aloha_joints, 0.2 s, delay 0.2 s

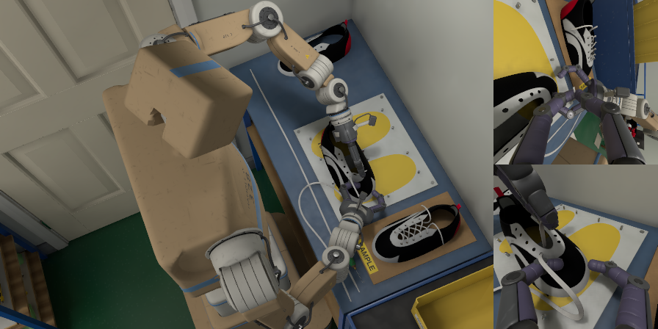R joints 3 8 -29 77 -19 -11 101, 424 -29 41, 62 63 -46, 66 -74 -12, 34, tips 0 -26 130, 0 25 131. L joints 73 18 -122 72 -2 22 -128, 415 -6 117, 1 -81 -59, -23 -58 78, 0, tips 0 5 147, 0 -6 148. Torso joints 621. Base. Camera 51 -580 1660, 5 43 -90, 92 -37 -12
[1.275, 0.310, -2.138, 1.254, -0.037, 0.387, -2.240, 0.00, 0.000, 0.005, 0.147, 0.000, -0.006, 0.148, 0.058, 0.136, -0.503, 1.336, -0.335, -0.190, 1.769, 0.27, 0.000, -0.026, 0.130, 0.000, 0.025, 0.131, 0.621, 0.000, 0.000, 0.000]

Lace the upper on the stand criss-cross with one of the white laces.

[1.163, 0.251, -2.098, 1.110, 0.212, 0.533, -2.492, 0.00, 0.000, -0.011, 0.139, 0.000, 0.017, 0.135, 0.061, 0.133, -0.504, 1.321, -0.333, -0.182, 1.764, 0.27, 0.000, -0.026, 0.130, 0.000, 0.025, 0.131, 0.621, 0.000, 0.000, 0.000]
